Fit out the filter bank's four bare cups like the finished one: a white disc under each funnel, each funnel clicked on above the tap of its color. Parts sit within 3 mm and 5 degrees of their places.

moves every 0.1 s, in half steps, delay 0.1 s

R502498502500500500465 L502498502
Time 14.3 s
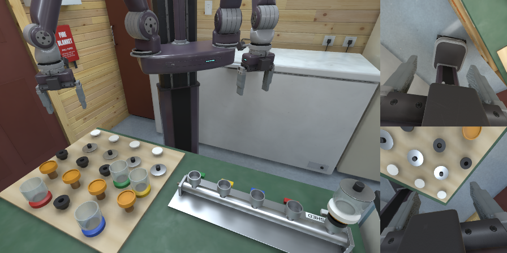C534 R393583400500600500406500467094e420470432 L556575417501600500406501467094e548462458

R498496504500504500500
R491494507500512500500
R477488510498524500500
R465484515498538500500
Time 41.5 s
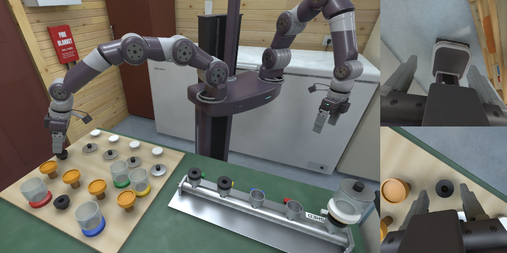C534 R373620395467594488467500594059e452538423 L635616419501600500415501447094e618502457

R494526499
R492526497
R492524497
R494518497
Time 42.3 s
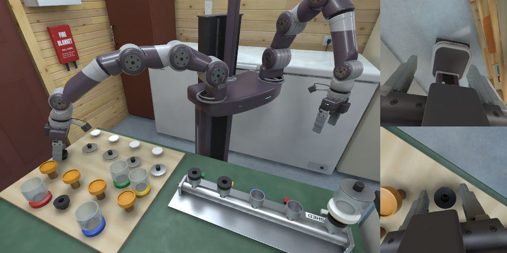C534 R371628394467594488467500594059e450546422 L634616419501600500415501447094e618502457

R502498502500500500460
R502500502500500500460
R502500502500500500460
R502500500500500500490
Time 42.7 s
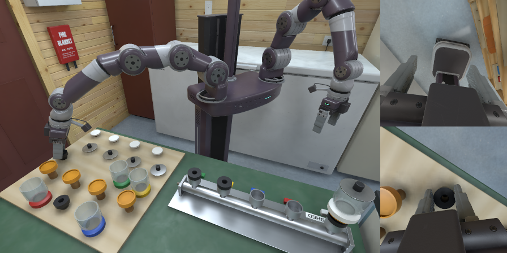C534 R371628394467594488467500594039e450546422 L635616419501600500415501447094e618502457

R502500500500500500490
R502500500500500500490
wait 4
R502490500
R506482499
R525474494498496500500
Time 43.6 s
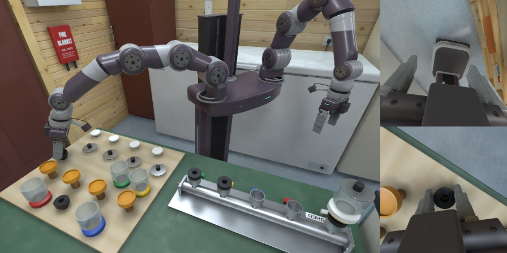C534 R371626394467594489467500594039e450545422 L634616419501600500415501447094e618502457

R547470486500490500500
R576462475500482500500
R601456465500476500500
R618452460500472498500
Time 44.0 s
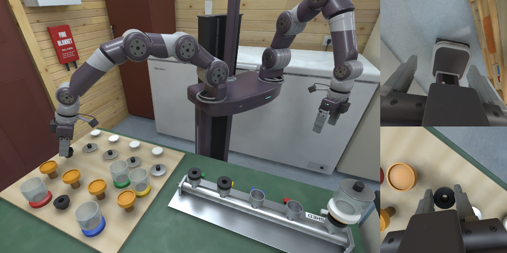C534 R383621389468593485458500591039e456535421 L634615420501600500415501447094e618502457

R624452459500472498500
R626456459500470496500
R626458459500470496500
R626458459500470498500
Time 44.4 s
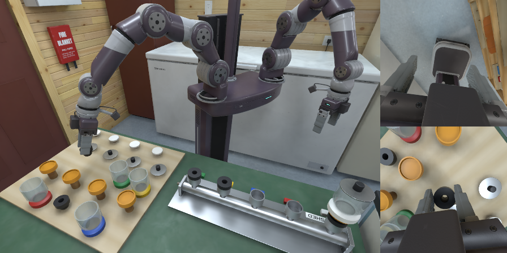C534 R412610379472594478438500579039e475514420 L635616419501600500415501447094e618502457

R628458459500470498500
R628460459500470498500
R628464459500470498500
R628466461500468498500
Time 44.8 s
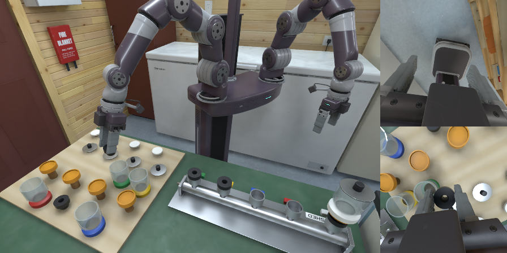C534 R438603370477593473423499564039e491504421 L635616419501600500415501447094e618502457

R630468459500468498500
R632472459500470496500
R632474459500470496500
R632478459500468498500
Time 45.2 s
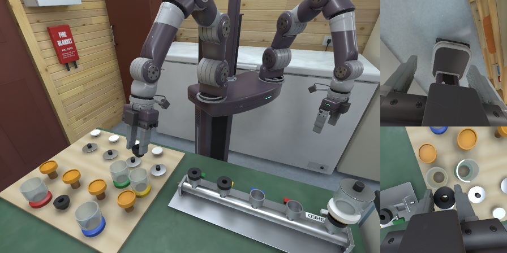C534 R462598362483594470412499548039e502499422 L635616419501600500415501447094e618502457

R632484459498468498500
R634492459498468498500
R634496457500468498500
R632500455500468498500
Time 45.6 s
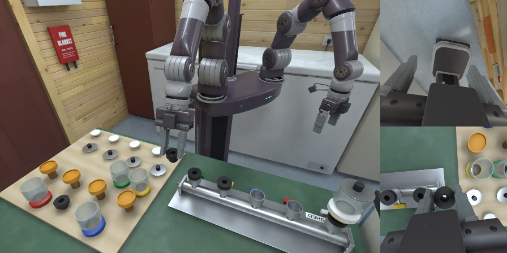C534 R493595352490594467403498525039e514497422 L635616419501600500415501447094e618502457

R632506455498468496500
R632510455498468496500
R633510453498468498500
R633512453500468498500
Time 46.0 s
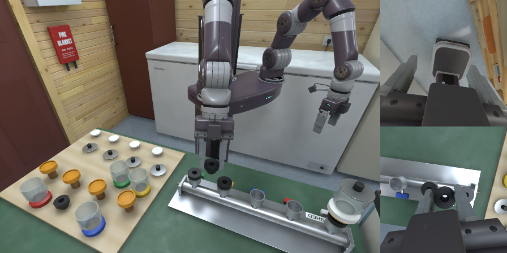C534 R521598342498594466400499503039e521499415 L635616419501600500415501447094e618502457

R633512451500468498500
R631510449498468498500
R629510451498470498500
R620508454498472496500
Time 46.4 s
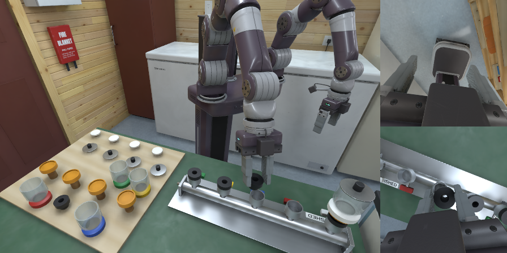C534 R548601331505594467402498481039e532505405 L635616419501600500415501447094e618502457

R608506459498474496500
R579504469498480498500
R550502482498488498500
R525498492498494498500
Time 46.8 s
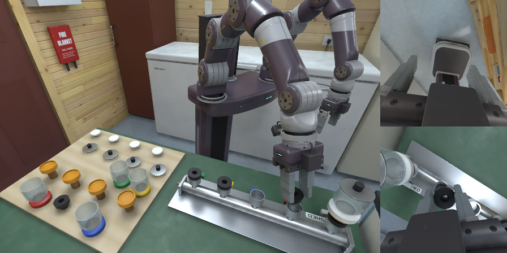C534 R565602324511594468406500467039e539511398 L635616419501600500415501447094e618502457

hold
hold
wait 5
R498496504
hold
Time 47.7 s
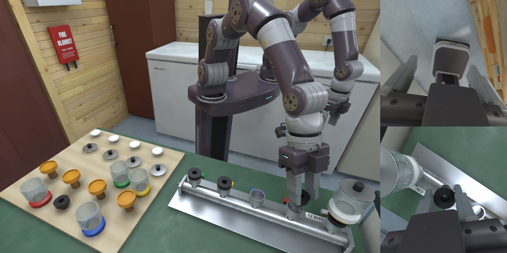C534 R566602324512594468406500466039e539511398 L635616419501600500415501447094e618502457

hold
hold
R500508502
R500518502
R500522502
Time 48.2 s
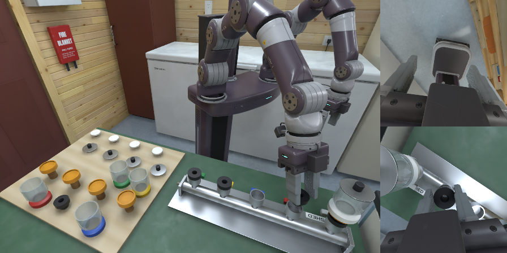C534 R566603324512594468406500466039e539511398 L635616419501600500415501447094e618502457

R500522502
R500522502
R500520502
R500516502
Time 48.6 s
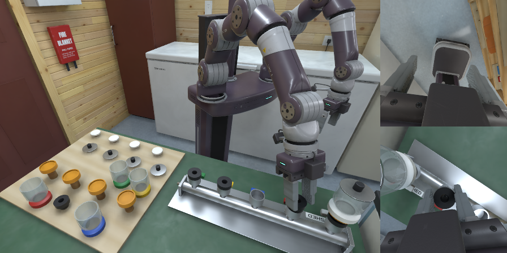C534 R566609324512594468406500466039e540514395 L635616419501600500415501447094e618502457

R500510504
R500504504
hold
hold
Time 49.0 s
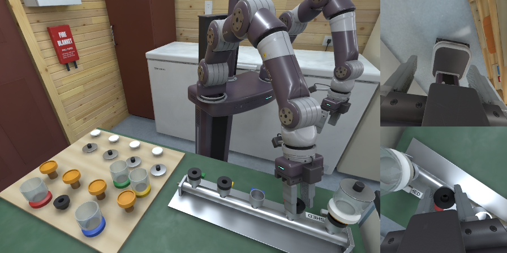C534 R566611324512594467406500466039e540515395 L635616419501600500415501447094e618502457

R500500502500500502513
hold
R500498500500500500500
hold
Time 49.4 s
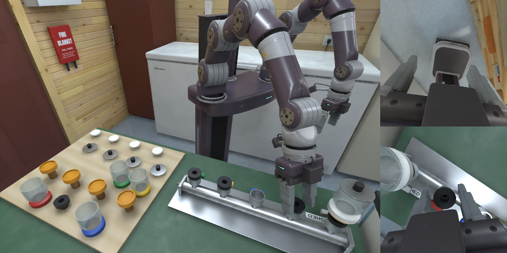C534 R566611324511594467406499466052e540515395 L635616419501600500415501447094e618502457

hold
hold
R500486502
R496476504
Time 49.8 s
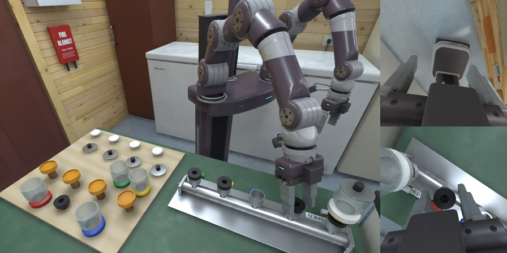C534 R566611324511594468406499466052e540515395 L635616419501600500415501447094e618502457

R480474504500504500500
R457476506500508500507
R425472510500514500500
R394468513500520500500
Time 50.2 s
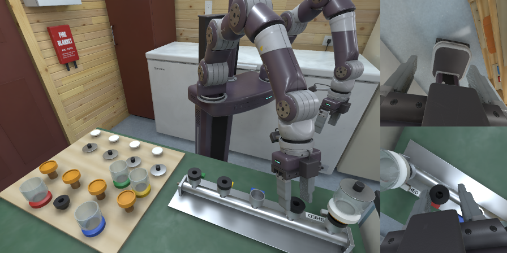C534 R559606325510594467405499470059e535510398 L635616419501600500415501447094e618502457

R374466515500526500500
R366464516500528500500
R362466516500528500500
R362468516502528502500
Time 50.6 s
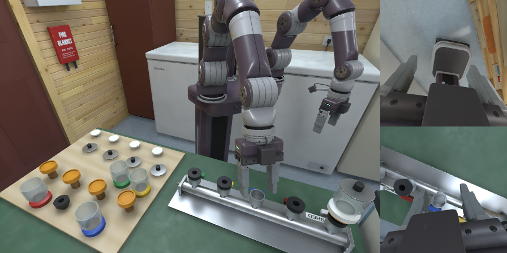C534 R533598328505594465401500488059e524504405 L635616419501600500415501447094e618502457

R360470516502528502500
R360472516500530502500
R358476516500530502500
R358480518500530502500
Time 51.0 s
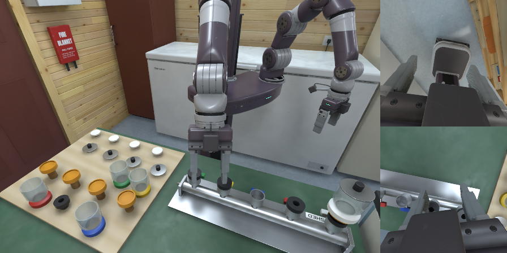C534 R507593331499594465400501505059e516501408 L635616419501600500415501447094e618502457

R358486518502528502500
R358492516500528502500
R358506514500530502500
R360520514500530502500
